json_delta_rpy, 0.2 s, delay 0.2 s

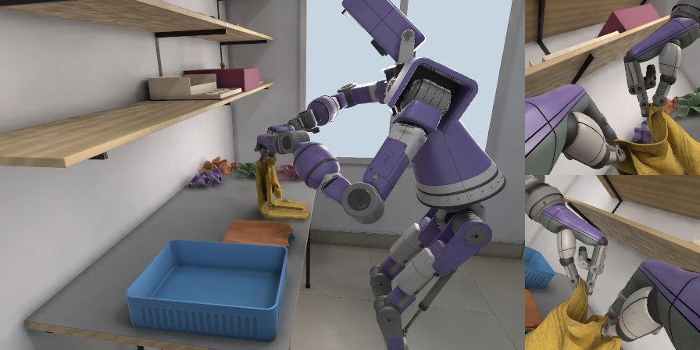R 529 -83 239, 41 41 -81, 57 57 58, 0, tips 14 38 126, 17 52 126, 6 45 63, -10 43 56. L 539 -3 238, 43 -40 -81, -59 54 -59, 0, tips 16 -36 126, 17 -52 126, 6 -45 62, -10 -43 55. Base. Camera 285 1160 569, 21 -93 -32, -98 -21 -3

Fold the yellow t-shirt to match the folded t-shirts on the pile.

{"right": {"position": {"x": 13.1, "y": -1.3, "z": -12.0}, "rotation": {"roll": 0.0, "pitch": 0.0, "yaw": -0.7}}, "left": {"position": {"x": 12.2, "y": -2.5, "z": -11.6}, "rotation": {"roll": 0.0, "pitch": 0.0, "yaw": 0.6}}}
